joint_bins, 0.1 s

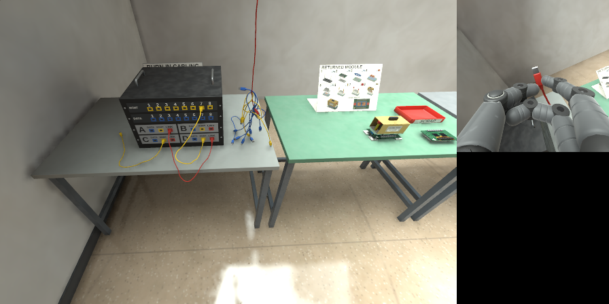R joints 132 32 -103 94 -65 -29 -92, 999 -148 1615, 95 -6 -31, -19 -88 -44, 0, tips 0 0 169, 15 25 179, -15 -24 120. Torso joints 751. Base. Head -3 43. Camera 140 -11 1572, 73 -4 -68, -6 -100 0

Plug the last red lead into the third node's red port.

129 128 130 124 129 129 125 0 128 128 128 128 128 128 128 128 128 128 128 128 128 128 128
